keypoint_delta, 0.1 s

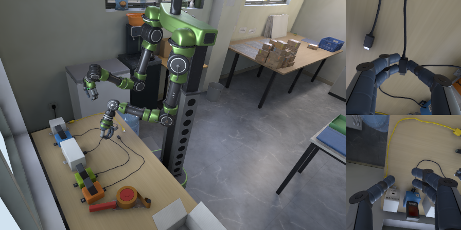R -460 884 1277, 0 100 0, 83 0 -56, 31, tips 0 -24 145, 12 23 146, -12 23 146. L -306 1040 1062, -2 100 3, -49 2 -87, 10, tips 0 13 144, 12 -14 146, -12 -14 146. Base. Camera 1906, 8 60 79, 99 -13 0

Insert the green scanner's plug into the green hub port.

R500500500496500502504500497t500500500i500500500m500501501 L486500444510499509483499496t500474486i500523490m500522490 B500500500
